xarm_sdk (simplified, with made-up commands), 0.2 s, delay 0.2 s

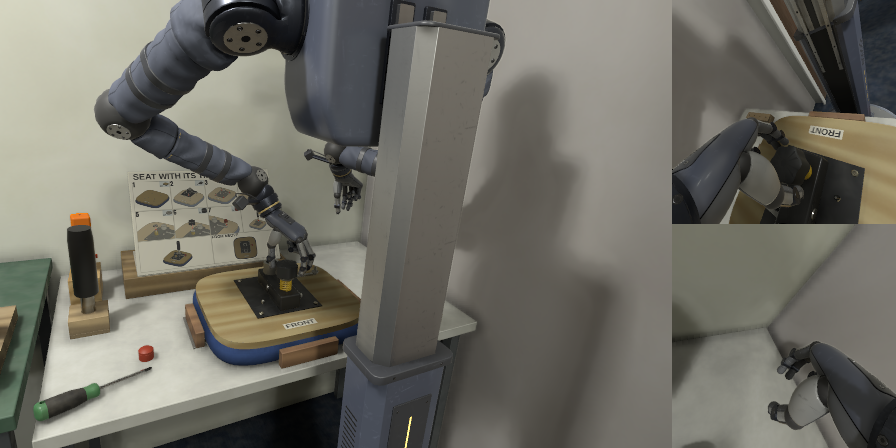R 531 -244 221, 0 0 -100, 57 -82 0, 41, tips 15 19 124, 24 75 125, 6 75 125, -10 40 66, -22 39 59. L 276 44 164, 0 1 -100, 68 73 0, 62, tips 15 -8 124, 23 -85 125, 6 -85 126, -10 -41 66, -21 -39 59. Base. Camera -580 408 589, 82 -47 -31, -47 -88 8
right.set_servo_cartesian([531.0, -244.4, 220.6, -179.9, 0.2, 34.9])
right.set_gripper_position(360)
right.move_thumb(14.8, 19.0, 124.3)
right.move_index(24.0, 74.7, 125.3)
right.move_middle(6.2, 74.5, 125.1)
right.move_ring(-9.5, 40.3, 66.0)
right.move_little(-21.7, 39.0, 59.2)
left.set_servo_cartesian([276.4, 43.6, 164.2, 179.8, -0.3, 137.1])
left.set_gripper_position(545)
left.move_thumb(15.0, -8.4, 124.4)
left.move_index(23.4, -84.7, 125.5)
left.move_middle(6.0, -85.1, 125.5)
left.move_ring(-9.8, -40.8, 65.6)
left.move_little(-21.4, -39.4, 59.4)
base.move(0.0, 0.0, 0.0)

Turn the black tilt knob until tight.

right.set_servo_cartesian([530.9, -244.3, 220.6, -180.0, 0.2, 34.9])
right.set_gripper_position(356)
right.move_thumb(14.9, 19.7, 124.4)
right.move_middle(6.2, 74.6, 125.0)
right.move_ring(-9.6, 40.6, 65.3)
right.move_little(-21.6, 39.0, 59.3)
left.set_servo_cartesian([276.2, 42.4, 163.6, 180.0, 0.1, 177.7])
left.set_gripper_position(544)
left.move_thumb(15.1, -8.1, 124.4)
left.move_index(23.3, -84.4, 125.5)
left.move_middle(6.5, -85.1, 125.5)
left.move_ring(-9.9, -40.7, 65.1)
left.move_little(-20.8, -39.5, 59.0)
base.move(-0.1, 0.0, 0.0)
